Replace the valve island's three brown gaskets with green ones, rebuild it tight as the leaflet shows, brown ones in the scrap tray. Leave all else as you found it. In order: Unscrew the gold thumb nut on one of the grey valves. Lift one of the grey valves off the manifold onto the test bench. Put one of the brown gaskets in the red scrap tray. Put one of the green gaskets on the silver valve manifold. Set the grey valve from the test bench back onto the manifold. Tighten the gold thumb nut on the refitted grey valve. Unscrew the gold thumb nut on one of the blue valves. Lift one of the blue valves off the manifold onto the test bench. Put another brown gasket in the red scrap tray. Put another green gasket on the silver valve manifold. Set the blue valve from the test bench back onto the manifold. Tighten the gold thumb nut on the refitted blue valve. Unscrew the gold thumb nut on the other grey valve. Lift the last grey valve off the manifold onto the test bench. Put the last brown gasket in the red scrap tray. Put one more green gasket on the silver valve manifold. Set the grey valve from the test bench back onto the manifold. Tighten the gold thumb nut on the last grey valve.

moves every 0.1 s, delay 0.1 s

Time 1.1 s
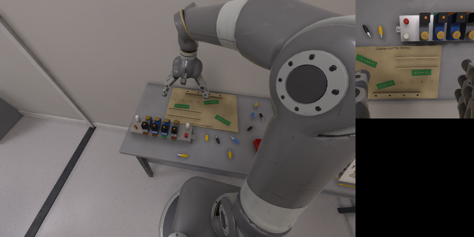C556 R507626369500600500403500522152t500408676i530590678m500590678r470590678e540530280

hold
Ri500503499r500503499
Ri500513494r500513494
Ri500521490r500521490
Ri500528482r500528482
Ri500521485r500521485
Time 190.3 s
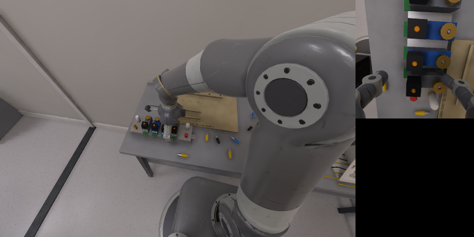C556 R490661341500600501515499599098t500440676i530625657m500561678r470625657e534529277

R522500484m500488501
R513500482m500481502
R509500499m500478502
R509500520m500480501
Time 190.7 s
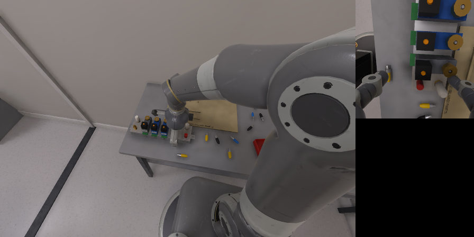C556 R498661336500600501516499599104t500441676i530625657m500568677r470625657e536528271

R498501532m500488500
R483501529m500502500
R472500510m500507500
R473499491m500508500
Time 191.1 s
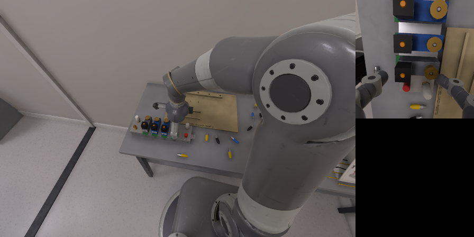C556 R496661347500600500516500599086t500440676i530625657m500549678r470625657e534530280

R489499481m500505500
R506500481
R516500486
R523500488
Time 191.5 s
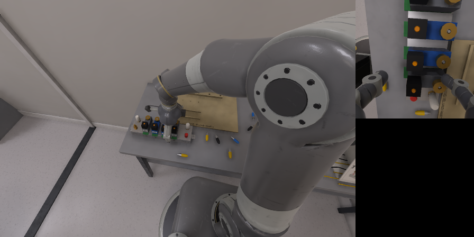C556 R490661341500600501515499599098t500440676i530625657m500561678r470625657e534529277

R521500484m500488500
R512500482m500481501
R509500499m500478501
R509500520m500479501
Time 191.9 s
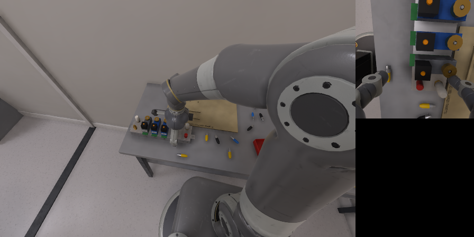C556 R497661336500600501516499599105t500441676i530625657m500569677r470625657e536528272

R499501531m500487500
R485501530m500501500
R485500518m500507501
hold
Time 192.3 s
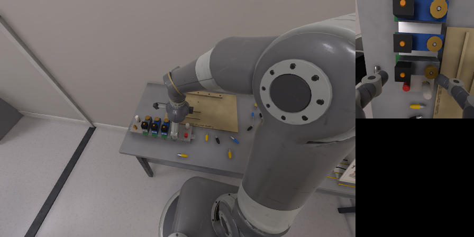C556 R496661347500600500516500599085t500440676i530625657m500549678r470625657e534530280

Rm500506500
hold
R497500499
R487500493
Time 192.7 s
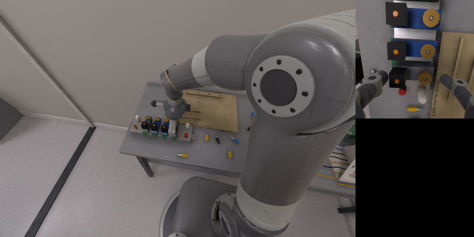C556 R495661349500600500516500599094t500440676i530625657m500557678r470625657e534531282

R479500485
R488500481
R505499481
R517499486
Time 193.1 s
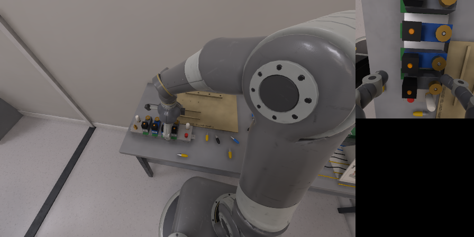C556 R490661343500600500516500599094t500440676i530625657m500558678r470625657e533530279

R523500488m500495500
R520500484m500487501
R512500482m500481502
R509501499m500478501
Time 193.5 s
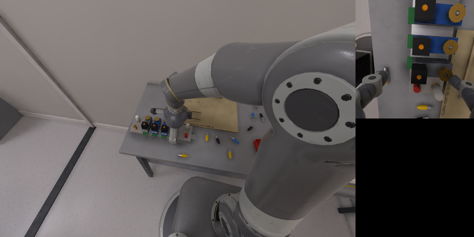C556 R496661338500600501515499599108t500441676i530625657m500572677r470625657e536528272

R509501520m500479501
R498501532
R483500530m500502500
R472500511m500507500
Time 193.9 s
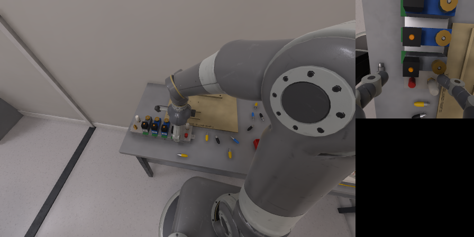C556 R499661344500600500516500599086t500440676i530625657m500550678r470625657e535529277

R473500491m500508500
R488499481m500505500
R506499480
R517500485
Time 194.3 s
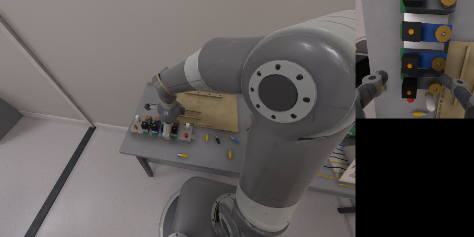C556 R490661343500600500516500599093t500440676i530625657m500556678r470625657e533530280

R523501488
R521500484m500488501
R512500482m500481502
R509501499m500478502
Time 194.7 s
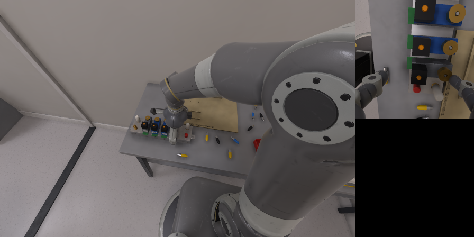C556 R496661338500600501515499599109t500440676i530625657m500572677r470625657e536528272

R510501520m500478501
R499501532
R483500529m500502500
R472500510m500507500
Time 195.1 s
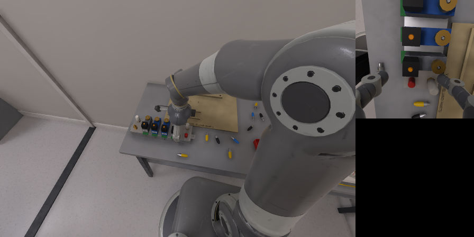C556 R499661344500600500516500599086t500440676i530625657m500549678r470625657e535529277

R472500491m500508500
R488499481
R506500480
R517500486
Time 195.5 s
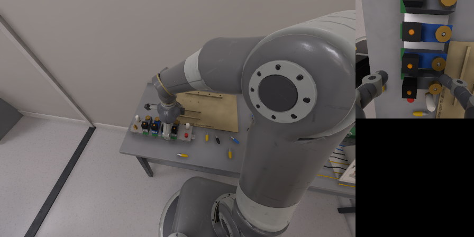C556 R490661343500600500516500599093t500440676i530625657m500556678r470625657e533530279

R524500488
R521500484m500489501
R512501482m500482502
R509502499m500479502
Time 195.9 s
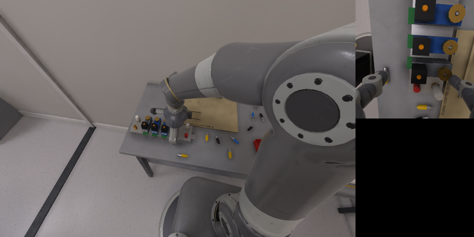C556 R496661338500600501515499599108t500440676i530625657m500572677r470625657e536528272

R510502520m500479501
R499501531m500487500
R485500530m500501500
R485500518m500507500
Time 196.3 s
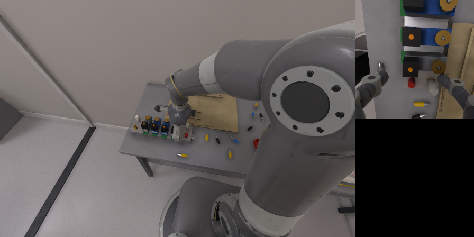C556 R499661344500600500516500599086t500440676i530625657m500550678r470625657e535529277

hold
Rm500505500
hold
R497500499
